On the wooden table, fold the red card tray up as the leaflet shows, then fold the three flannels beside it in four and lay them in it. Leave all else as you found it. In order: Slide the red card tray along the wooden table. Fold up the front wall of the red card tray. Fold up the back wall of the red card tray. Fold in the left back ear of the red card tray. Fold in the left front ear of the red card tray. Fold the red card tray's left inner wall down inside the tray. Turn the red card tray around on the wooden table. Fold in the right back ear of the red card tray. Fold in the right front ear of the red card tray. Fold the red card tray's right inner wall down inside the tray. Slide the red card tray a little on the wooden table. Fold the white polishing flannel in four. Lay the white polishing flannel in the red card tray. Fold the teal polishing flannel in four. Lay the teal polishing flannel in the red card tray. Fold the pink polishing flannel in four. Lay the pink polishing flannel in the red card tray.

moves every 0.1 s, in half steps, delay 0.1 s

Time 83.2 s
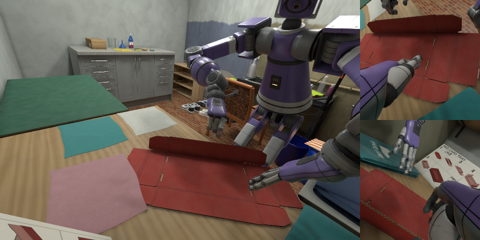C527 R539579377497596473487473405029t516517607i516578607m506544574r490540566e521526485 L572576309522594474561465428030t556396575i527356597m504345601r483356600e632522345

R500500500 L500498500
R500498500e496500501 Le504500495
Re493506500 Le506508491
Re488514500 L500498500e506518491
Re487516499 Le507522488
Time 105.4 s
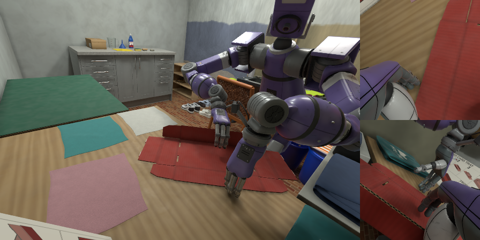C527 R549593389497594466496466406076t515499624i521590625m504589625r488587622e519549497 L553589345538585537560447560096t515512623i521395624m504394626r488393622e624546346

R500500488512500500500 Li500499500
R499498491510502501500
R499500491509502499500
R499500491511502498500
R497500492512502500500
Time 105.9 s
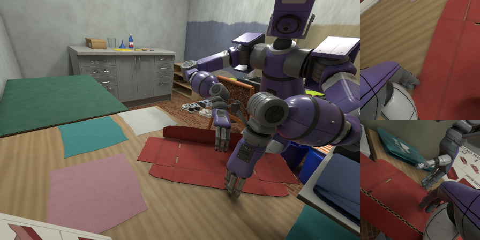C527 R549593387498597475495475403085t515497624i521596625m504596625r488597622e518545490 L553589345538585537560447560096t515512623i521394624m504394626r488393622e624546346

R499502491512502500500
R499502491511502498500
R499502491509502499500
R499502491509502499500
R499502491511502498500
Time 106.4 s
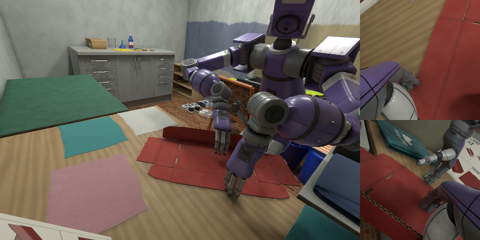C527 R549594385499599485492485401085t515496624i521596625m504596625r488597622e517542484 L553589345538585537560447560096t515512623i521394624m504393626r488393622e624546346

R499502491512502500500t500501500
R497504492512502500500 Lm500501499
R499504491509502499500
R499504491509502499500
R499504491512502500500 Lm501502500
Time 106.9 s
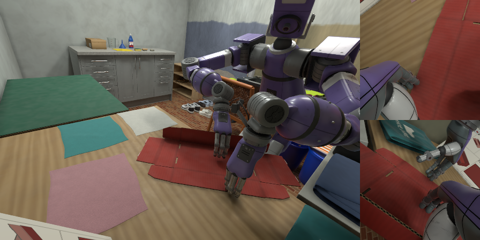C527 R548595383500600495490495401085t515496624i521596625m504596625r488597622e518539478 L553589345538585537560447560096t515512623i521394624m503393624r488393622e624546346

R497506492512502500500 Lm501502501
R498506494511502498500t501502501
R499506496509502499500
R499508498 Lm501503501
R499510498m501501500
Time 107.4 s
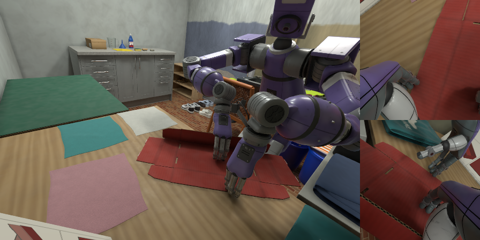C527 R548596382500600504489504401084t515497625i521596625m504596625r488597622e519537472 L553589345537585537560447560096t515512623i521394624m504393625r488393622e624546346

R500514500
Rm500503501
R499514503
Rm500504501 Lm502504501
Rm500505501
Rt500501500
Rm500506501
Lm501505501
hold
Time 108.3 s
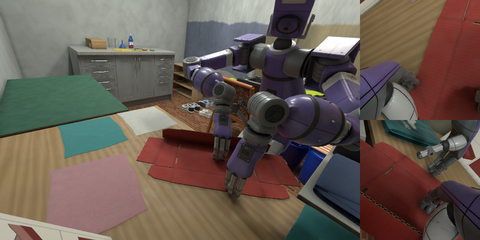C527 R548596381500600503489503401083t515498625i521596625m504595625r488597622e519538472 L553589345537585537560447560096t515512623i521394624m504393625r488393622e624546346

Rm500507502
hold
Rm500508502 Lm502506500
Rt499500500
R501516502506500498500m499509501
R501514502t500499500i500496500m500501500r500498500
R499506503i500494500m500497500r500496500 L498494497
R499498503m500496500r500496500e498488497 L497488492m501506501
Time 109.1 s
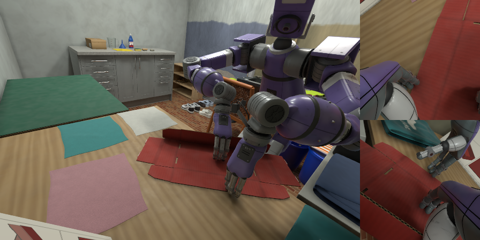C527 R548596381500600503489503401083t515497625i521596625m504595626r488597622e519538472 L553589345537585537560447560096t515512623i521394624m504393625r488393622e624546346

R501496504502500499500i500494500m500495500r500496500 L498484489
R502496506497500499500i500494500m500495500r500495500 L498484487m499497500
R501496509496502501500i500494500m500495500 L494490483495496503500m499496500
R503496508496502501500i500494500m500495500r500495500 L489498479489492509500m499496500
R500498507496500501500i500494500m500495500r500495500 L489504476488490510500
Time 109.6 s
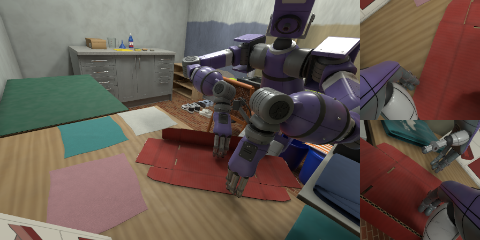C527 R548595383500600502488502401076t515496624i521586625m504589625r488590622e518537474 L552586341536586536560449561096t515512623i521394624m505396625r488393622e623544346

R501498509494500502500i500495500m500495500r500495500 L489504476488490510500
R501498509494500502500i500495500m500495500r500495500 L487502477486492512500
R501498509494500499500i500495500m500495500r500495500 L490502478486492512500
R501498509494500499500i500495500m500495500r500495500 L490504478488490510500
R503498508494500502500i500495500m500495500r500495500 L487504477488490510500
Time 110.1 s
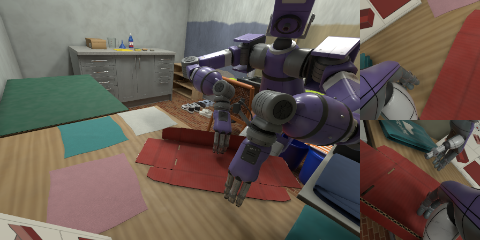C527 R548594385500600497488497401068t515496625i521578625m504581626r488582622e517538478 L548586335524593528559463572096t515512623i521394624m504394626r488393622e625545345

R502498506494500502500i500495500m500495500r500495500 L487504477488492510500
R500498507496500501500i500495500m500495500r500495500 L489504479488492510500
R501498509496500501500i500496500m500495500r500495500
R501498509494500502500i500496500m500495500r500495500 L498500497
R501498509493500500500i500496500m500495500r500495500
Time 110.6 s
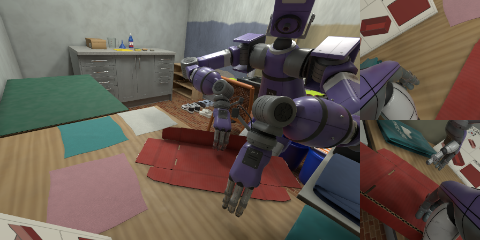C527 R549593387499600491488491401061t515496625i521570625m504573626r488575622e517540482 L545588329514597520556475579096t515512623i521394624m504394626r488393622e626546346

R501498509i500496500m500495500r500495500
R503498508496502501500i500496500m500494500r500495500 L500500500
R503498508494502502500i500496500m500494500r500495500
R501498509494500502500i500495500m500494500r500495500
R501498509496500501500i500495500m500494500r500495500
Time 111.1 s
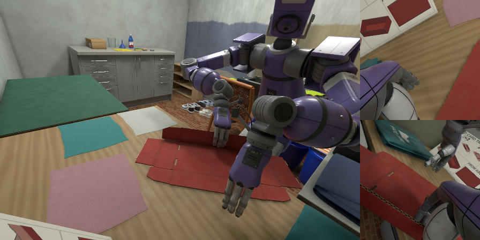C527 R549593389498599486487486402053t515496625i521564625m504565626r488567622e517542486 L545587329514597520556475579096t515512623i521394624m504394626r488393622e626546346

R501498509494500499500i500495500m500494500r500495500
R501498509493500500500i500495500m500494500r500495500
R503498508494500502500t500499500i500495500m500494500r500495500
R500498507496500501500i500495500m500494500r500495500
R500498507496500501500i500495500m500494500r500495500
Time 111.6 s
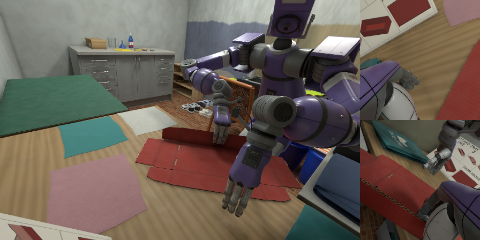C527 R549592391497598480487480403045t515496625i521557625m504556626r488559622e517543491 L545587329514597520556475579096t515512623i521394624m504394626r488393622e626546346

R503498508494500502500i500496500m500498499r500494500
R501498509494500502500t500511502i500495498m500497498r500492500
R501498509494500499500t500524501i499489495m500494496r500496500
R503498508494500499500t501532499i499486493m500492496
R501500509494502502500i499490495
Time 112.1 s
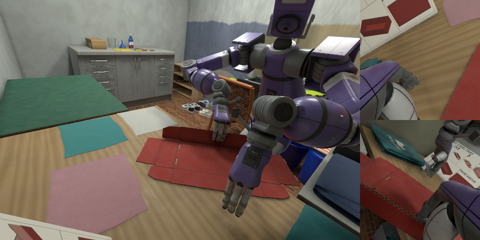C527 R550591393497597475487475404029t515505626i520549624m504550624r488550622e518545495 L545587329514597520556475579096t515512623i521394624m504394626r488393622e626546346

Rt502524494i499492497m501496499
Rt501518493i499492497m501494499r500496500
Rt501516494i499491497
Ri497490495
Rt501517495
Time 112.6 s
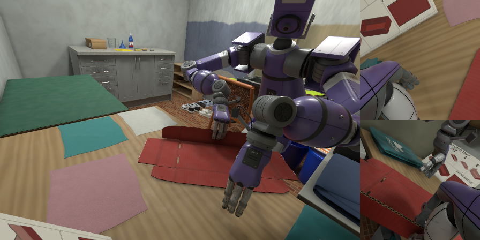C527 R550591394496596472487472405000t516527623i520539621m505542622r488548622e518546497 L545587329514597520556475579096t515512623i521394624m504394626r488393622e626546346

Rt502519494 Lt517490503i501493497m500496499
R500500500 Lt548461497i502483492m500483497r499493497
Lt560431480i504470481m500470490r498484494
Lt539411459i504473480m500462481r496470483
Lt500419455i503482484m500474484r496469478
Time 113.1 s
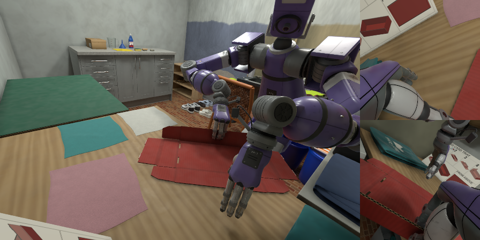C527 R550591394496596473487472405000t516526623i520538621m505541622r488547622e518546497 L545587329514597520556475579088t560480621i523378616m504378623r487386619e626546346

Lt482448469i502492492m500486489r497481484
Lt484477486i501495494m500493493r499493494
Lt491492495i500503501m500499499r500501501
Lt498499500i499526510m501518511r501511509
Lt501503502i498547506m501546515r502534515
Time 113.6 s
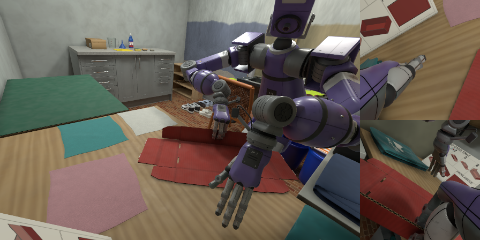C527 R550591394496596473487472405000t516526623i520538621m505541622r488547622e518546497 L545587329514597520556475579028t561399576i526363604m504349604r483358600e626546346

Ri498491495 Lt504505504i498548498m501557506r503551508
Lt504505503i499531490m500544497r503549497
Li499513493r502530493
Lm500508497
Lm500504497r500505498
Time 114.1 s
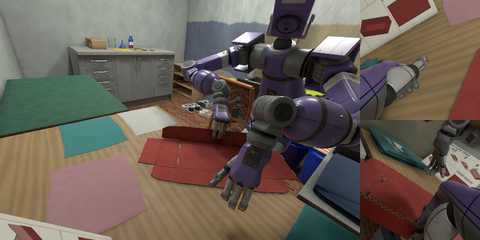C527 R550591394496596473487472405000t516526623i520538621m505541622r488547622e518546497 L545587329514597520556475579000t564404579i523419605m505413614r487419608e626546346

Rt503518494i498490494 Lr500502498
R500504500
R500508500
R501510504491500501500
R501510509482500502500
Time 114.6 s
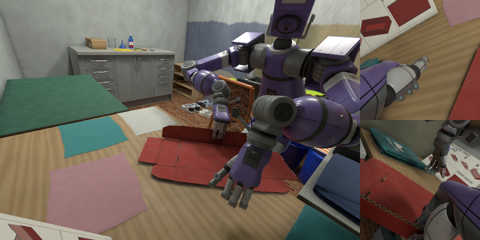C527 R550591394496596471487471405000t516526623i520537620m505540621r488547622e518547497 L545587329514597520556475579000t564404580i523419605m505416611r487422606e626546346

R501512509478500503500e516528540
R499512506476500504500
R498514508476500504500
R497514507478500503500
R500514507478500503500
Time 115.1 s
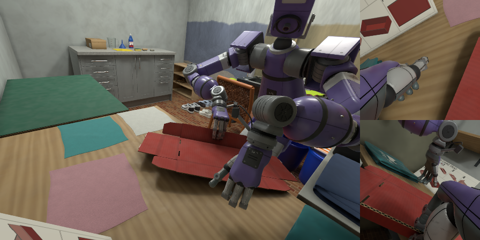C527 R550592396494588452488452413000t516526623i520537620m505540621r488547622e523554507 L545587329514597520556475579000t564404580i523419605m505416611r487422606e626546346

R500514507478500503500
R498514504487500502500
hold
hold
R498510497500502500500 L499506506501486504500
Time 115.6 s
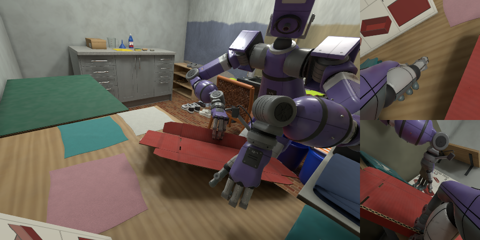C527 R550593397493581442490441420000t516526623i520537620m505540621r488547622e529560514 L545587329514597520556475579000t564404580i523419605m505416611r487422606e626546346

L497512514501472509500
L499516517501468509500
Rt504519495i499490494m500498499 L499516517503468508500
L498516518504468509500e503512505
L498514518504468509500
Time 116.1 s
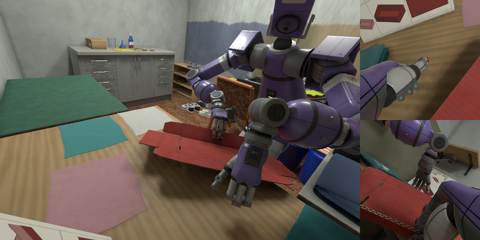C527 R550593397492581441489441420000t516526623i520537620m506540621r488547622e529561515 L544591333501597523535478591000t564404580i523419605m505416611r487422606e627550347

Rm499497499 L499514517503470508500
L498514518503470508500
L498514518501468509500
L499516517501468509500
L499516517503468508500
